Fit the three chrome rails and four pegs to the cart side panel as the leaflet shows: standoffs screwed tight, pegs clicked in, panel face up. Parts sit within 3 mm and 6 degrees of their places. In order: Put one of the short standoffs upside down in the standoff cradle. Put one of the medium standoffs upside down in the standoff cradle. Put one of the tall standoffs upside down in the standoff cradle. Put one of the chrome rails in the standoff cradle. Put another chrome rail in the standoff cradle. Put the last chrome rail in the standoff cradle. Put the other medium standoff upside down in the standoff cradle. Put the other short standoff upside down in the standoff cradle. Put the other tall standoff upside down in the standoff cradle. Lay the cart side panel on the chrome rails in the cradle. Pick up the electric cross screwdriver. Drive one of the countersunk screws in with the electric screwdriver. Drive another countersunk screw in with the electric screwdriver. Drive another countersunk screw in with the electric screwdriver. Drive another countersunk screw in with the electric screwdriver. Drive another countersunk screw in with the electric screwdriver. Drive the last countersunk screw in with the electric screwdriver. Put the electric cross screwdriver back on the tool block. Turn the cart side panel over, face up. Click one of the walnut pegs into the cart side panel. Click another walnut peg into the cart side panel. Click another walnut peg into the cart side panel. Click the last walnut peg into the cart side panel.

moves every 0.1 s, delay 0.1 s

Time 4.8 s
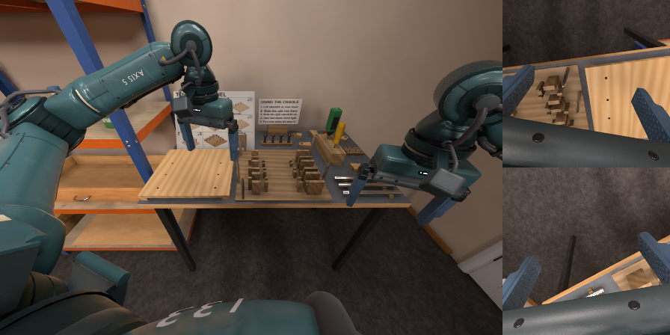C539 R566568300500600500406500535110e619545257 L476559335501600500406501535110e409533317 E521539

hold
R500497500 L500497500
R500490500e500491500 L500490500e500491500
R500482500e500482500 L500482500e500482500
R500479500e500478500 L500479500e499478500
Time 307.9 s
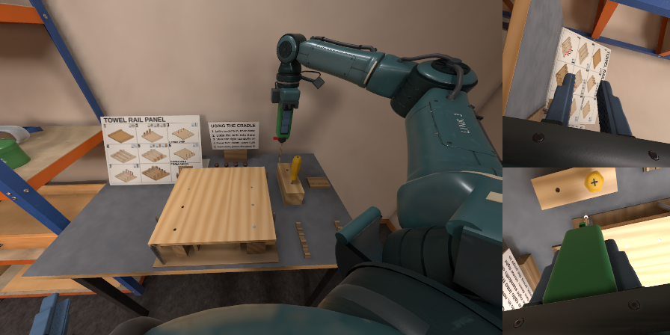C538 R520561377499600500506500400042e576518329 L400608274447501585499400501026e385576174 E468538

R447499471500499501500e474491507
R447499471e471491506
R447499471e468491505
R447499471e464492505
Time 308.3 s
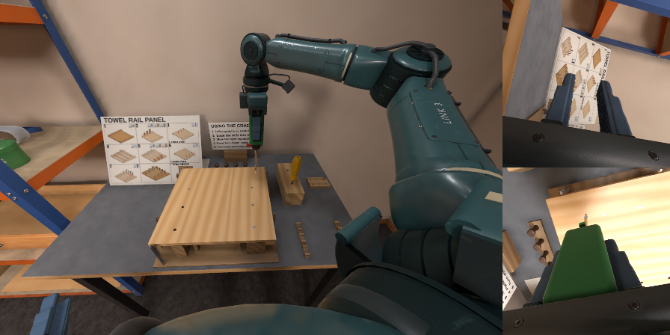C538 R498561364498600500507500400042e563514332 L400608274447501585499400501026e385576174 E468538

R447499471e462491503
R447499471500500501500e460491501
R447499470e457493499
R447499470e455494496
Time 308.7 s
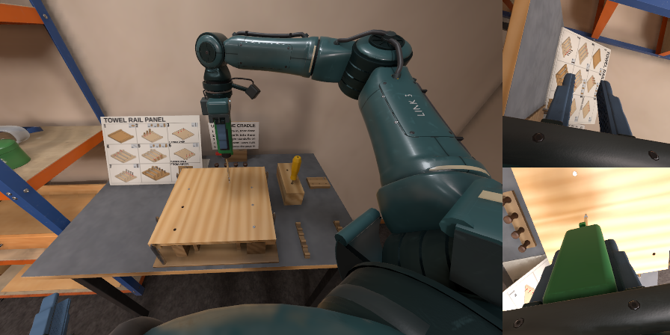C538 R475561352498600500507500400042e546511332 L400608274447501585499400501026e385576174 E468538

R448499471e453496494
R449500472e454497491
R453501474e457500490
R465505480e468503492
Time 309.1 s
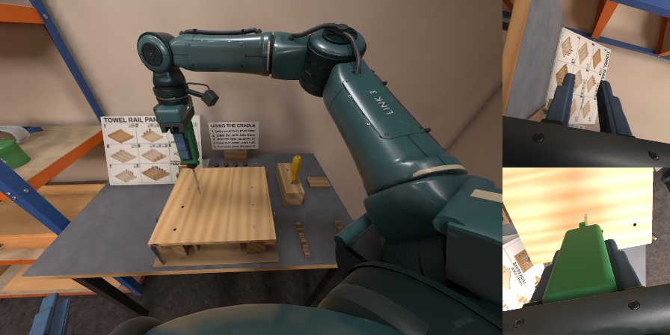C538 R453561339498600499507499400042e526510329 L400608274447501585499400501026e385576174 E468538

R478508488e480504495
R490507495e492502497
hold
hold
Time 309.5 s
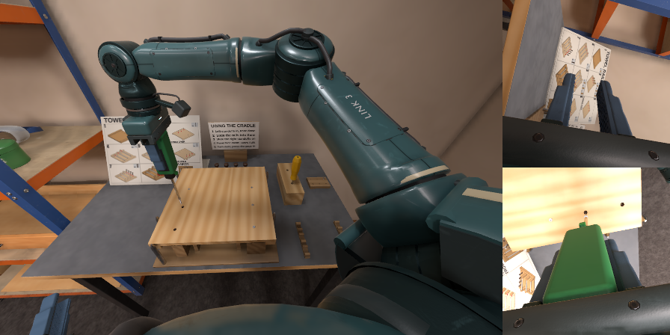C538 R444564335498600499507499400042e520511327 L400608274447502585499400501026e385576174 E468538

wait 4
R501499500
hold
hold
hold
R500502501
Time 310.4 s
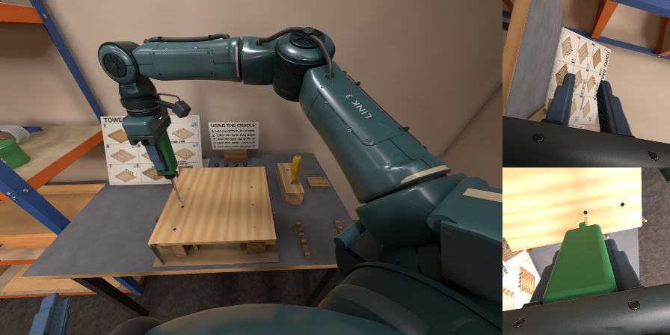C538 R445564335498600499507499400042e520511327 L400608274447501585499400501026e385576174 E468538

R500505501
R500506501
R500505500
R500506499
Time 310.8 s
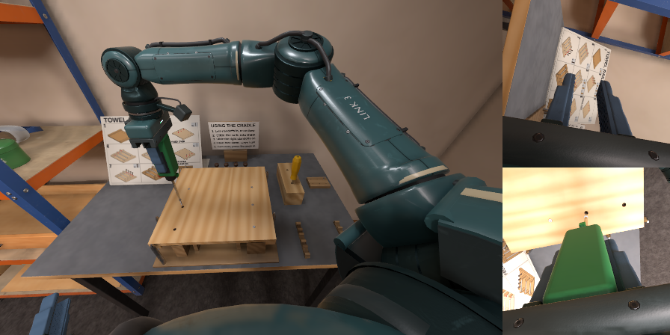C538 R445566335498600499507500400042e520512328 L400608274447501585499400501026e385576174 E468538

R500508499
R500509500
R500509500
R500507500
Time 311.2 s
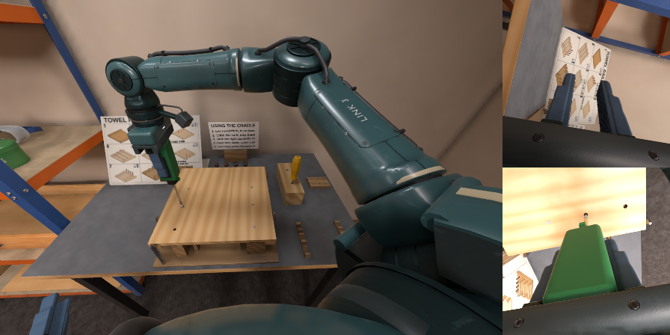C538 R445570335498600499506499400042e520514329 L400608274447501585499400501026e385576174 E468538

R500506500
hold
hold
R500503500
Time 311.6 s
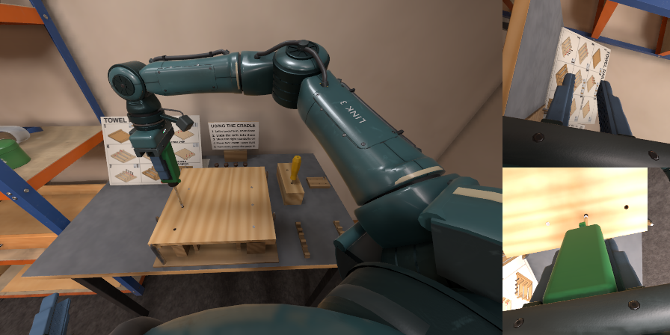C538 R445571335498600499506499400042e520514329 L400608274447501585499400501026e385576175 E468538

hold
hold
R500504500
R500507500
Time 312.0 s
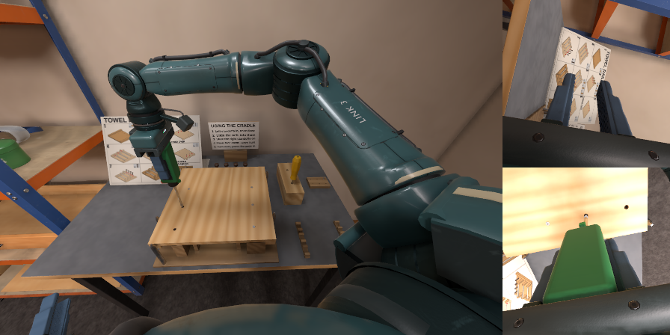C538 R444571335498600499507500400042e520514329 L400608274447501585499400501026e385576175 E468538

R500509500
R500510500
R500511500
R500512500
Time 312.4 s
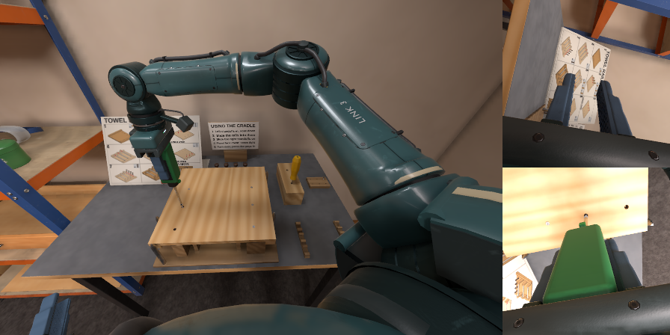C538 R444571335498600500507500400042e520515329 L399608274447501585499400501026e385576175 E468538

hold
hold
R500512500
hold
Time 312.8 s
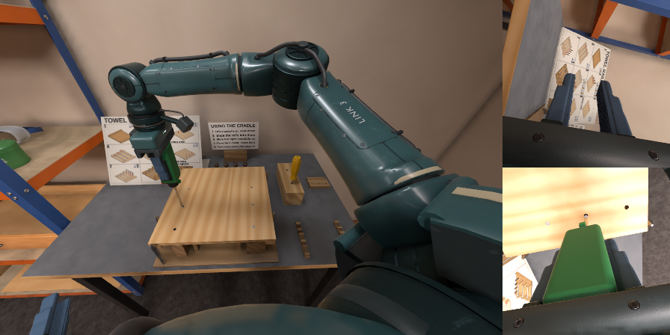C538 R444572335498600500507500400042e520515329 L400608274447501585499400501026e385576175 E468538

R500512500
hold
R500512501
hold
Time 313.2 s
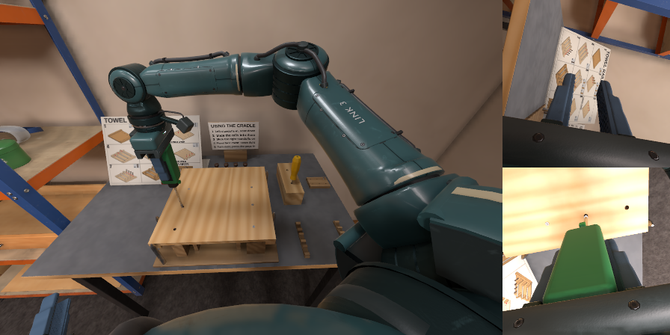C538 R444572335498600500507500400042e520515329 L400608274447501585499400501026e385576175 E468538

hold
R500512500
hold
hold
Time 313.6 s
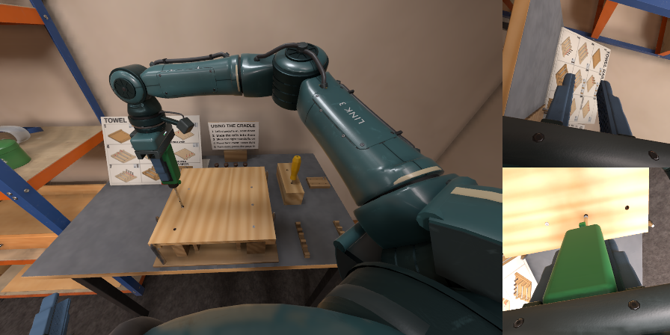C538 R444572335498600500507500400042e520515329 L399608274447501585499400501026e385576175 E468538

hold
R500512501
hold
hold
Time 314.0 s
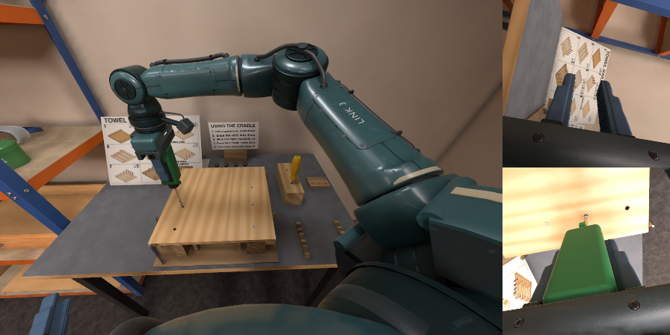C538 R444573335498600500507500400042e520515330 L399607274447501585499400501026e385576175 E468538

R500512500
hold
hold
hold
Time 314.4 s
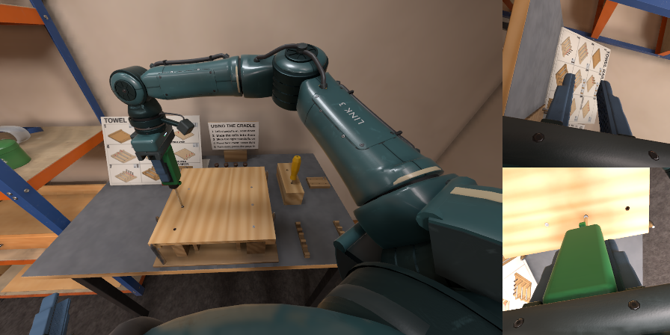C538 R444573335498600500507500400042e520515330 L399608274447501585499400501026e385576175 E468538

R500512501
hold
hold
R499512500
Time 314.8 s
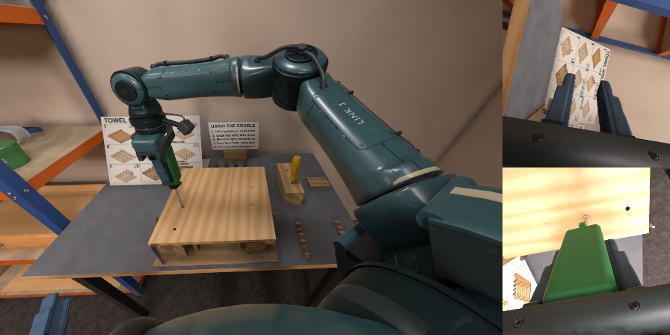C538 R444573335498600500507500400042e520515330 L399608274447501585499400501026e385576175 E468538

hold
hold
R500512501
hold
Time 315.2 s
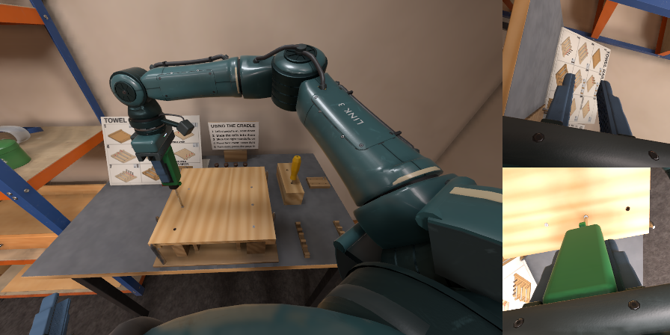C538 R444573335498600500508500400042e520516330 L399607274447501585499400501026e385576175 E468538

hold
hold
R500512500
hold
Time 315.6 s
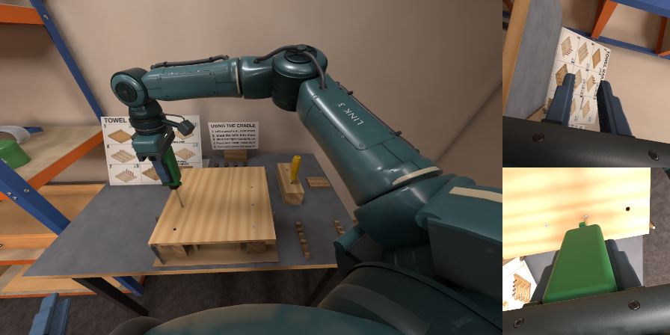C538 R444574335498600500508500400042e520516330 L399607274447501585499400501026e385576175 E468538

hold
R499512501
hold
hold
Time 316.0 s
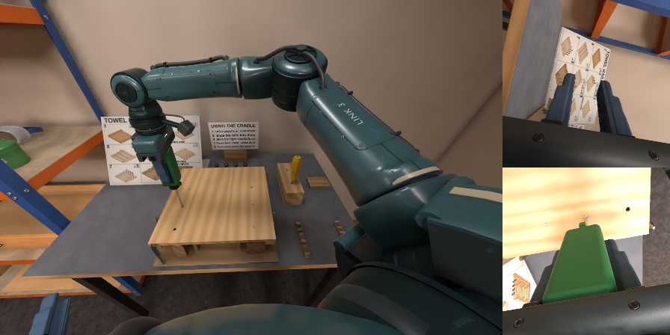C538 R444574335498600500508500400042e520516330 L399607274447501585499400501026e385576175 E468538

hold
R503501504
R508490510
R520484524
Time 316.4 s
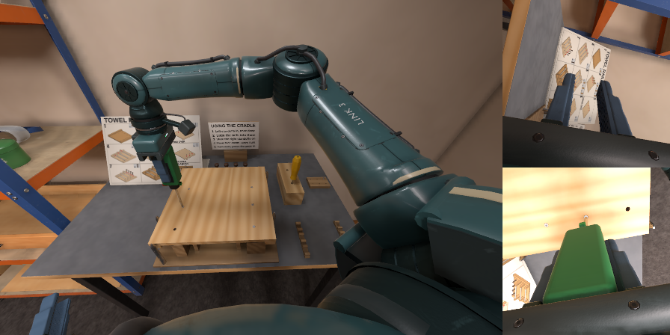C538 R446572336497600498507498400042e522516330 L400608274447502585499400501026e386576174 E468538

R532483538e525495506
R538488541e531497507
R542492541e534499507
R546495538e537501506
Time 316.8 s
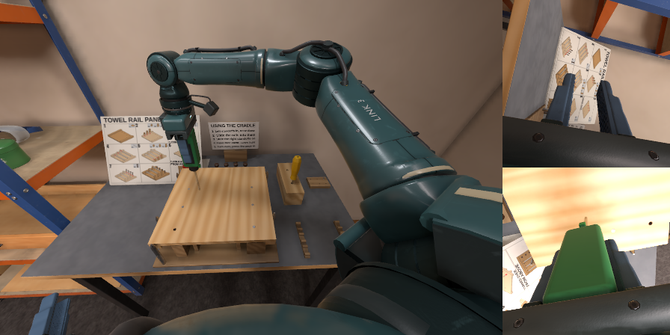C538 R461567353498600499507499400042e534515333 L400608274447501585499400501026e385576174 E468538

R550495535e539502505
R552497531e540504503
R553498528e541504500
R554499525e540505498
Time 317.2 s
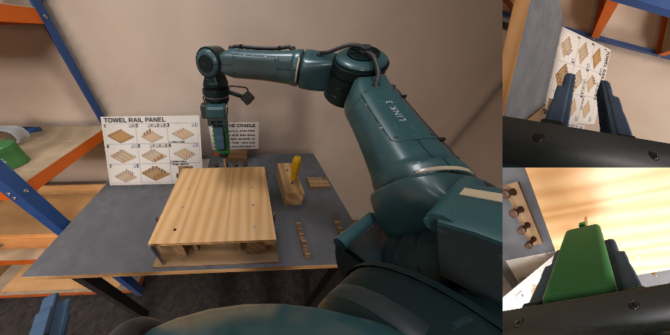C538 R483566367497600500507500400042e551516334 L400608274447501585499400501026e385576174 E468538

R555499524e538505497
R556499523e537506495
R556501522e535508494
R557504520e533509493
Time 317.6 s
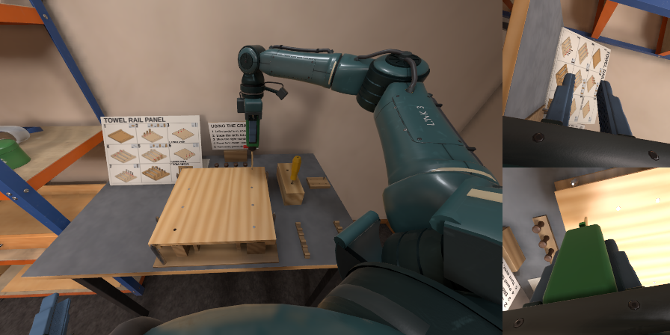C538 R506567377497600500507500400042e568519332 L400608274447501585499400501026e385576174 E468538

R557506519e531509492
R557508517e531510490
R557510516500500499500e528511490
R557513514e526511489
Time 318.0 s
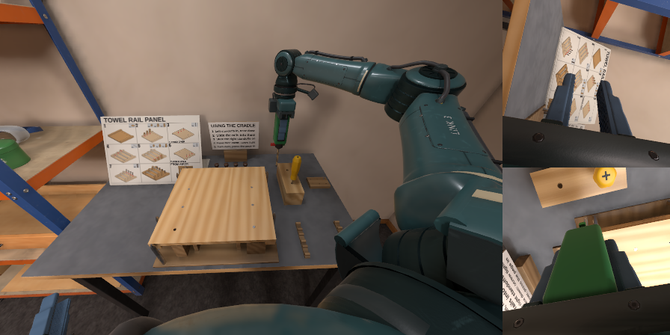C538 R531571385498600500507500400042e581524328 L400608274447501585499400501026e385576174 E468538

R556515512
R556516511
R557517511
R557517511
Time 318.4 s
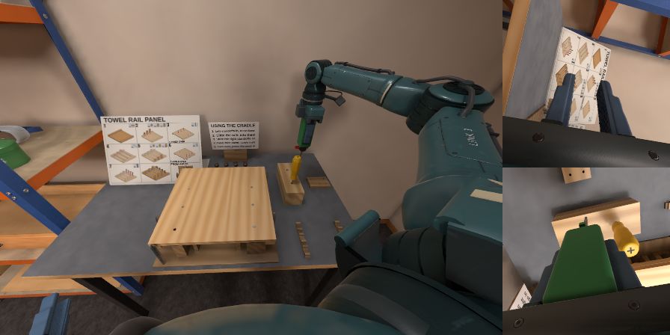C538 R555578390498600500507500400042e591529324 L400608274447501585499400501026e385576174 E468538

R555517510
R552517509
R546517508e506504496
R533517506
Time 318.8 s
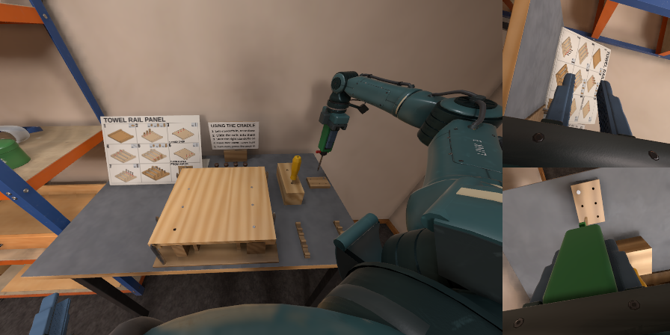C538 R578586394498600500507500400042e595533321 L400608274447501585499400501026e385576174 E468538

R519515504
R508509502
R502503500
R499499500
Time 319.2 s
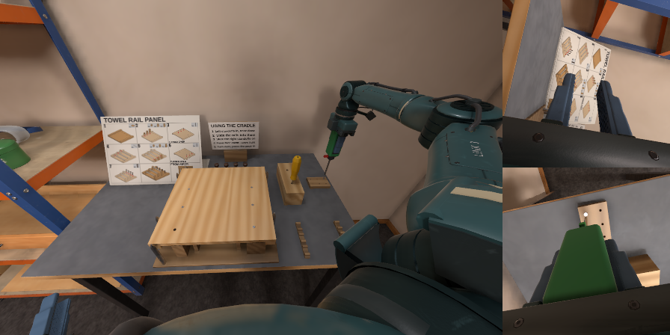C538 R583591395499600500507500400042e595534321 L400608274447501585499400501026e385576174 E468538

hold
R499499500500499500500
R500502499500491500500
R500505499499481500500
R501506500499472500500
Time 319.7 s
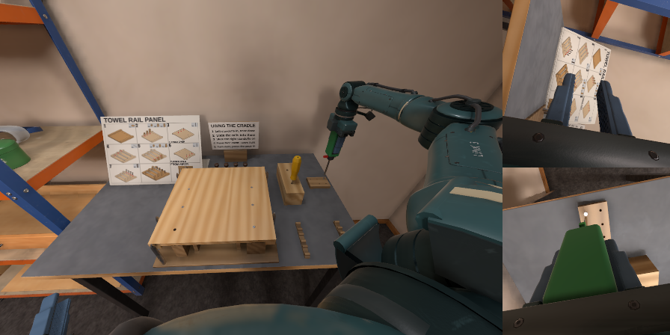C538 R583592395499600500516500401042e595535321 L400608274447501585499400501026e385576174 E468538

R500505500500468501500
R500504499500475501500
R500504499500487500500
R500503500500512500500
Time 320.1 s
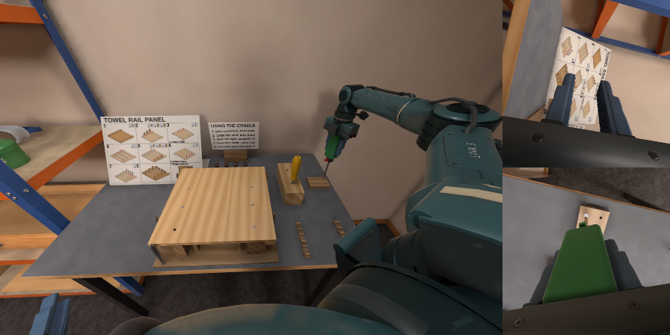C538 R583594395498600499551500414042e595536321 L400608274447501585499400501026e385576174 E468538

R499502500501535499500
R500503500501547499500e501498500
R500503500500551500500
R500503500500553500500
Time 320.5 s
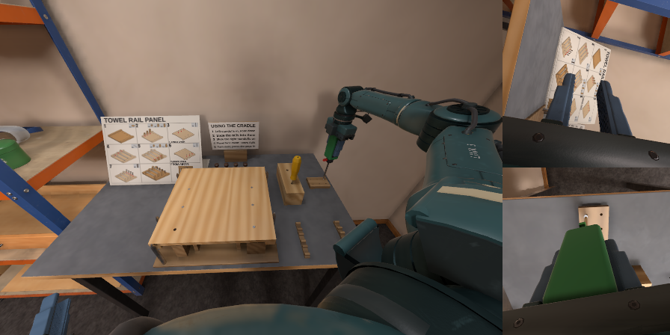C538 R583594395499600501504501400042e596535321 L400608274447501585499400501026e385576175 E468538

R500503500500547500500
R500502499500514500500
R500503500500480501500
R500502500500463501500e500499501
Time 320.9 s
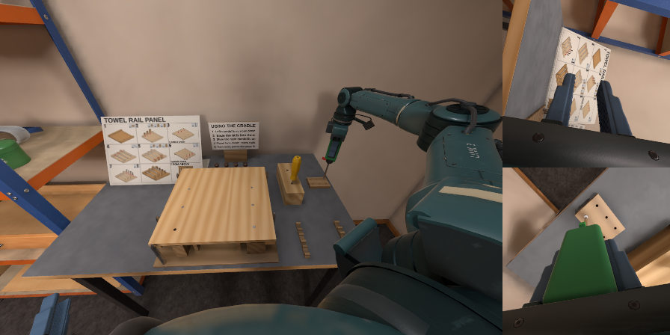C538 R583595395499600500464500407042e596536321 L400608274447501585499400501026e385576175 E468538

R501502500500462501500
R501500500500475501500
R500498500
R500493500
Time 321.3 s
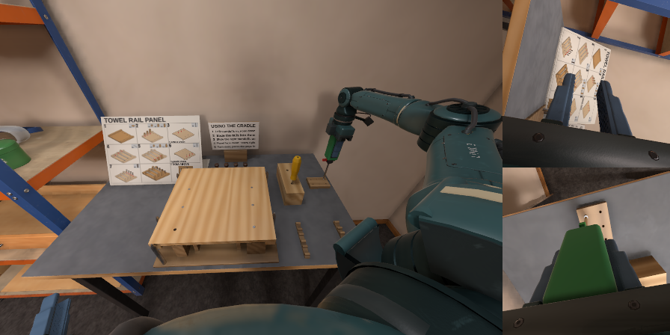C538 R583595395499600500505500400042e596536321 L400608274447501585499400501026e385576174 E468538

R500487500
R500482500500499500500
R500480500
R499486501
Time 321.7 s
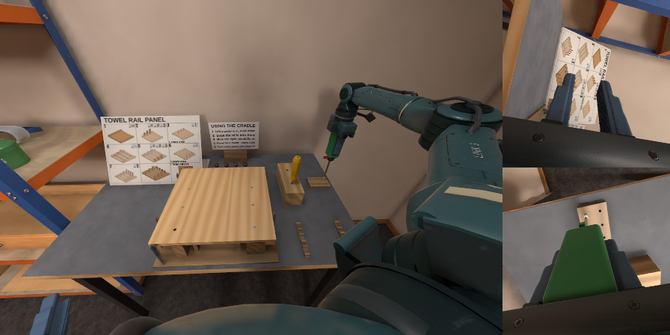C538 R583590395499600500506500400042e596534321 L400608274447501585499400501026e385576174 E468538

hold
R500499500
hold
R499497499
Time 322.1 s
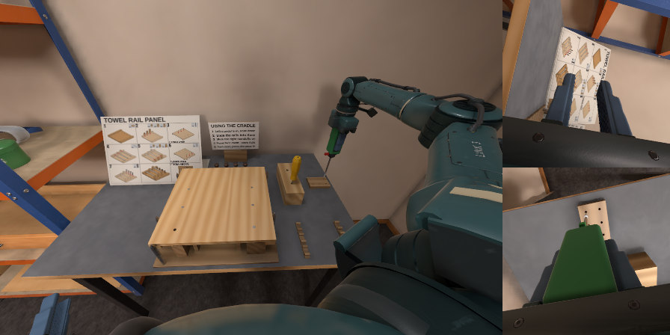C538 R583588395499600500507500400042e595534321 L400608274447501585499400501026e385576174 E468538

R492488498
R483478496
R467473492e498489499
R454472489
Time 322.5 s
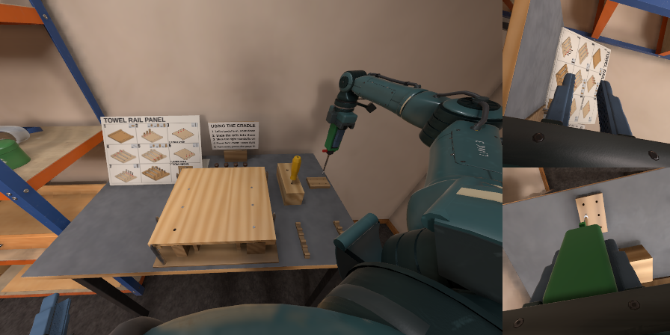C538 R575580393498600500506500400042e595532321 L400608274447501585499400501026e385576174 E468538

R447471487
R446472487
R445473486
R445474485
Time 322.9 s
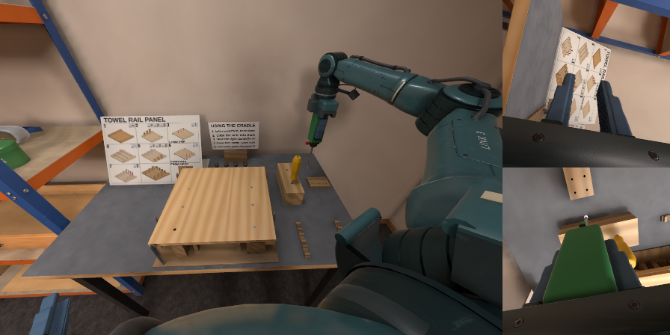C538 R553569387499600500507500400042e590527324 L400608274447501585499400501026e385576174 E468538

R445476483e481484508
R445480480e480482507
R446487475
R447494470
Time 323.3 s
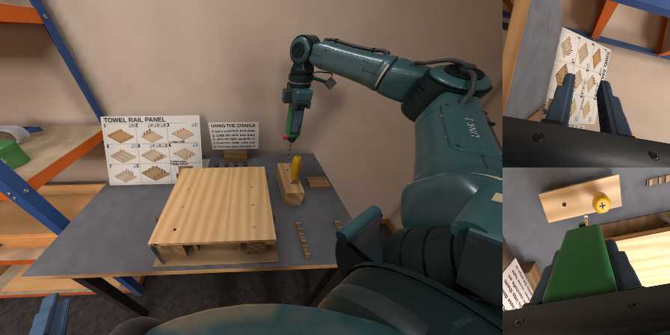C538 R529561379499600500507500400042e582521327 L400608274447501585499400501026e385576174 E468538

R449499466500500501500
R450499463e484491505
R451499462e480489505
R451499462e475488506
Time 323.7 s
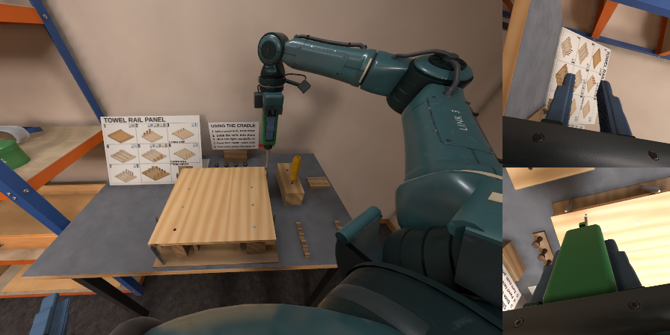C538 R508561363498600500507500400042e574517329 L400608274447501585499400501026e385576174 E468538

R450499462e472489506
R450499463e468488505
R451500462e465489504
R451499462500500501500e462489503
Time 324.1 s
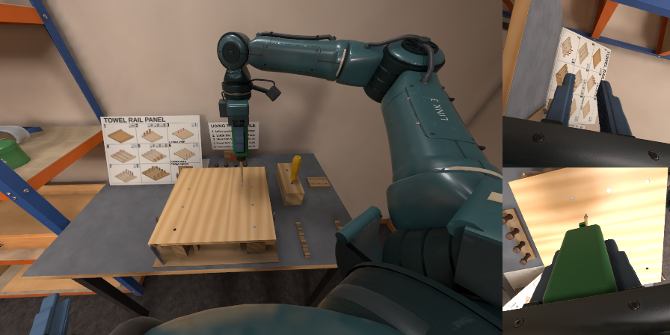C538 R487561347498600499507500400042e561512331 L400608274447501585499400501026e385576174 E468538

R451499462e459489501
R451499462e456489498
R451499463e454491496
R451499463e453492493
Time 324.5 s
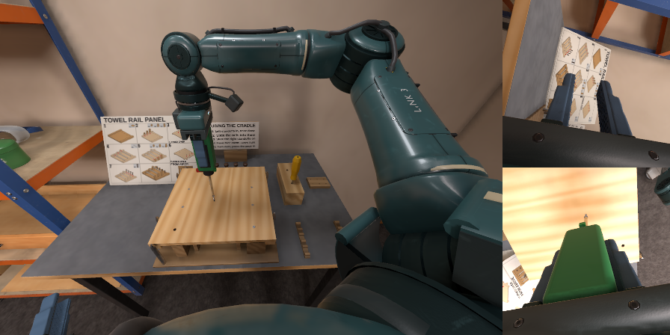C538 R466561331498600499507499400042e542508331 L400608274447501585499400501026e385576174 E468538

R453499464e453494490
R456501466e456496488
R467505474
R479509484
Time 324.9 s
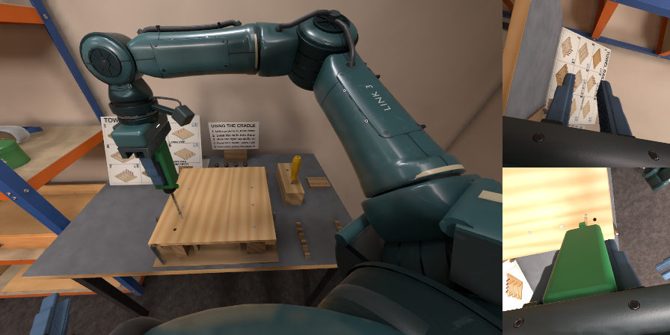C538 R448562317498600499507499400042e524506326 L400608274447501585499400501026e386576175 E468538

R491506494
R498501498
R500499500
hold
hold
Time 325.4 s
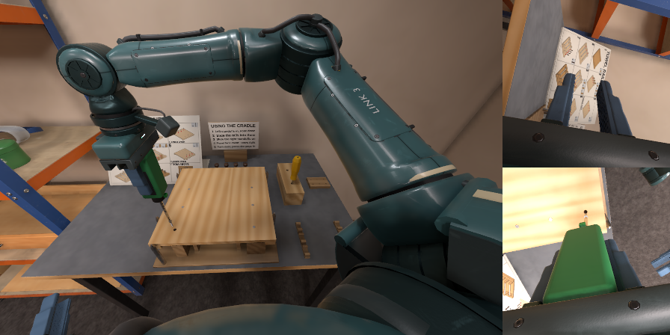C538 R445564315497600499507499400042e521507326 L400608274447501585499400501026e385576174 E468538

R501502500
R501505500
R500506500
R500506500
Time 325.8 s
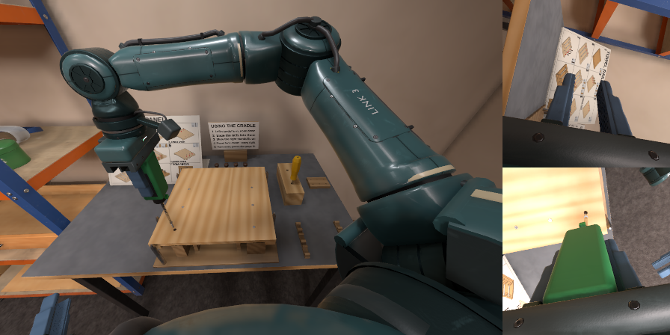C538 R446566315498600499507499400042e521508326 L400608274447501585499400501026e385576174 E468538

R500507500
R500508500
R500508500
R500508500
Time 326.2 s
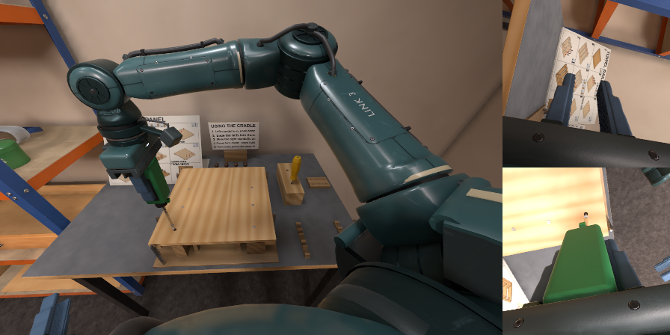C538 R445569315498600499506499400042e521510327 L400608274447501585499400501026e385576174 E468538

R500507500
R500506500
hold
hold
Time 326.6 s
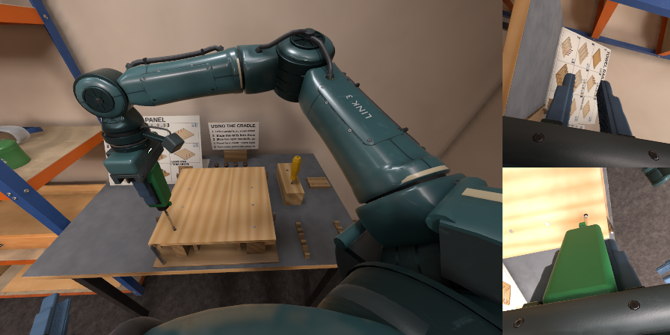C538 R445571315498600499506499400042e520511328 L400608274447501585499400501026e385576175 E468538

hold
R500503500
R501505500
R500507500
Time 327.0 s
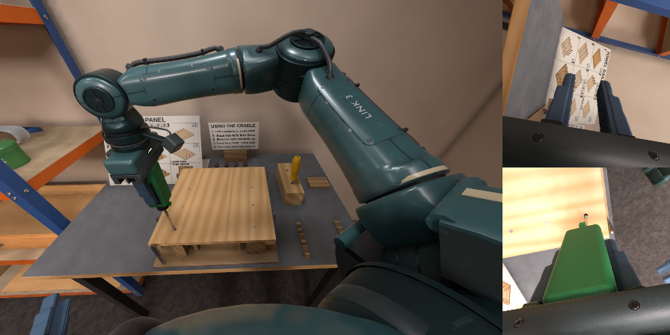C538 R445572315497600499507500400042e521511328 L400608274447501585499400501026e385576175 E468538

R500509500
R500510500
R500511500
hold
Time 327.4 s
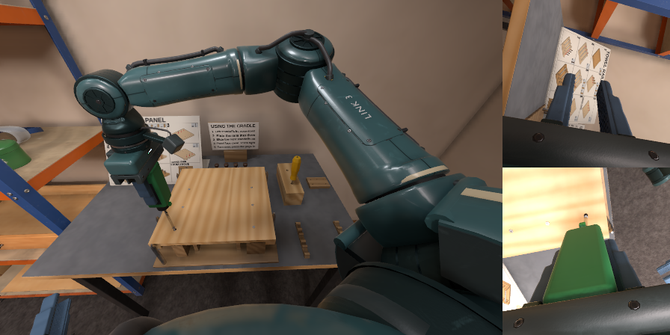C538 R445572315497600500507500400042e520511328 L399608274447501585499400501026e385576175 E468538

hold
hold
R500511500
hold
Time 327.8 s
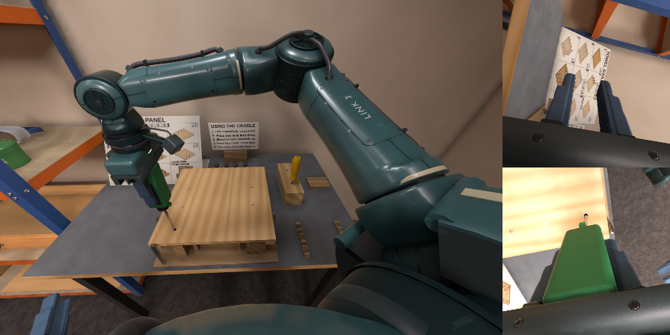C538 R445572315497600500507500400042e520511328 L400608274447501585499400501026e385576175 E468538

hold
R500511500
hold
hold
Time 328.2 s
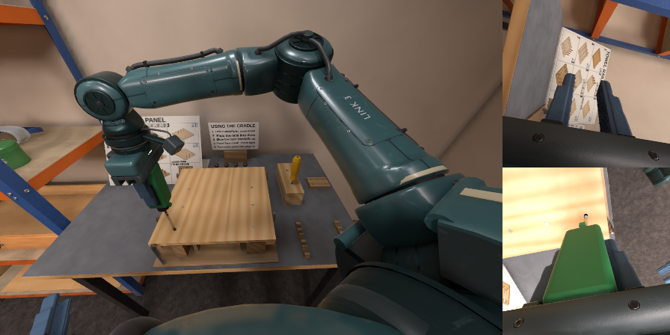C538 R445572315498600500507500400042e520512328 L400608274447501585499400501026e385576175 E468538

R500511500
hold
R500511500
hold
